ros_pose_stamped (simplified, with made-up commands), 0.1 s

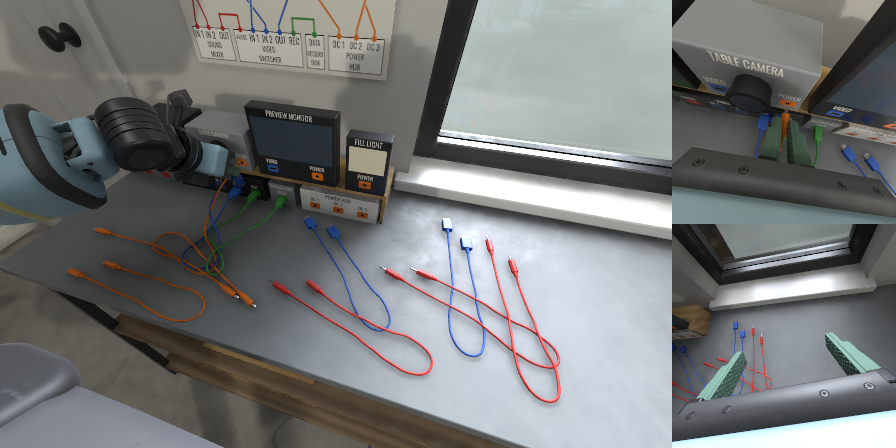R 505 -343 264, 69 11 -71, 15 -99 -1, 110. L 613 369 113, 70 0 -71, 0 -100 0, 10. Base. Head 17 46. Camera 230 24 434, 67 21 -72, 29 -96 0
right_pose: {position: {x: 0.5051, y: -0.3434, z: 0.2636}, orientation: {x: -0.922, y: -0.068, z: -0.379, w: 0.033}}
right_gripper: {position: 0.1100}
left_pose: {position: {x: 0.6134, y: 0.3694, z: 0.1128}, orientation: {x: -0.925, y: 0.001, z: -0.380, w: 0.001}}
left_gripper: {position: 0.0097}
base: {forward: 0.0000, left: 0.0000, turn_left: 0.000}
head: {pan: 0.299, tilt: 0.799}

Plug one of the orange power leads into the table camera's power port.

right_pose: {position: {x: 0.5050, y: -0.3433, z: 0.2637}, orientation: {x: -0.922, y: -0.068, z: -0.379, w: 0.033}}
left_pose: {position: {x: 0.6186, y: 0.3694, z: 0.1136}, orientation: {x: -0.926, y: -0.001, z: -0.378, w: -0.003}}
left_gripper: {position: 0.0000}
base: {forward: 0.0001, left: 0.0000, turn_left: 0.000}
